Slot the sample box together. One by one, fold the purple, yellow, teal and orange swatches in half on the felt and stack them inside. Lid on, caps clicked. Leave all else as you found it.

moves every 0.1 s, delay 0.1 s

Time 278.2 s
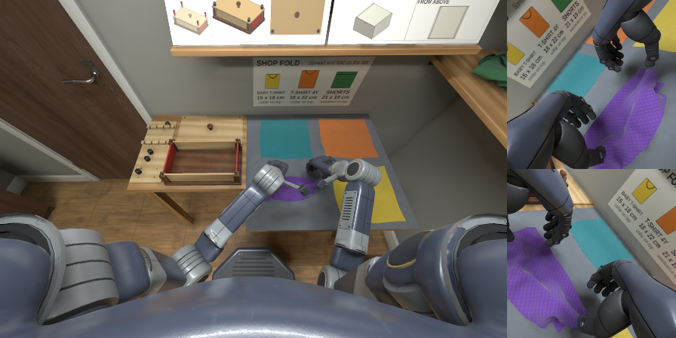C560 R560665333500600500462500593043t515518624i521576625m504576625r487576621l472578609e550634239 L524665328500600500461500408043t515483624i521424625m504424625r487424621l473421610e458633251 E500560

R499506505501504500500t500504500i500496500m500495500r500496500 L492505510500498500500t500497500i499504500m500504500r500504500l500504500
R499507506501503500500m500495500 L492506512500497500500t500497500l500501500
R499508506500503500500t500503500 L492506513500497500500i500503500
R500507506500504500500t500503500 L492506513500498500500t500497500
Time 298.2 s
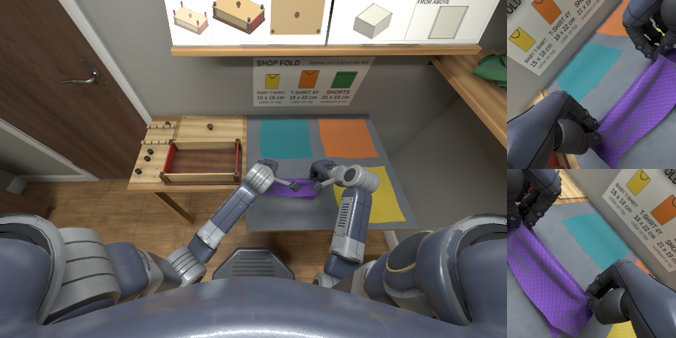C560 R560666330501600500472501596000t510550620i520554626m502557627r488548621l472550609e546633235 L515666330500600500469500405000t515463626i522449626m501449626r487453622l472451610e455633249 E500560

R499513511 L499513511
R500513511 L499513511
R500513510 L499513511
R499513510 L499513511
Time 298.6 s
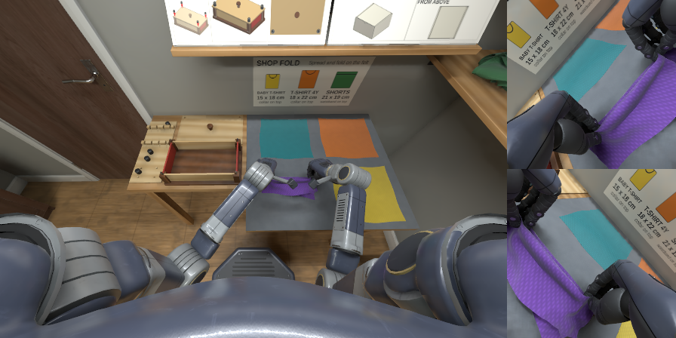C560 R559672335500600500472501596000t510550620i520554626m502557627r488548621l472550609e549634238 L515672335500600500470500405000t515463626i522449626m501449626r487453622l472451610e456633251 E500560

R499512510 L499512510
R499510509 L499510508
R499507506 L499507506
hold
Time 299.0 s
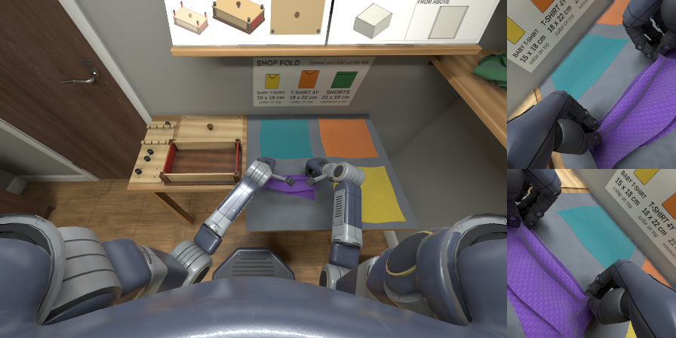C560 R559678339501600499472501596000t510550620i520554626m502557627r488548621l472550609e552634241 L515678340500600500469500405000t515463626i522449626m501449626r487453622l472451610e458632253 E500560

R500500500
hold
L499500499
hold
